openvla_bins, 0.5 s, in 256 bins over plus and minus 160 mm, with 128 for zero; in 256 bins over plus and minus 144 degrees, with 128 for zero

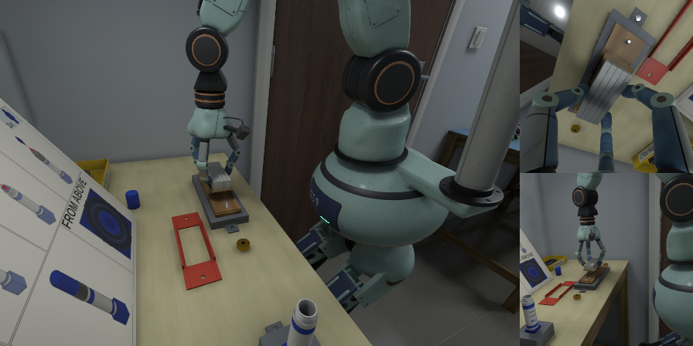R -110 -4 570, -6 89 45, -92 12 -37, 51, tips 0 -36 147, 28 16 146, -28 16 146. Base. Camera 337, 7 -89 -45

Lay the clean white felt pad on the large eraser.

129 139 133 128 128 128 63 128 130 127 127 126 127 129 127 127 128 128 128
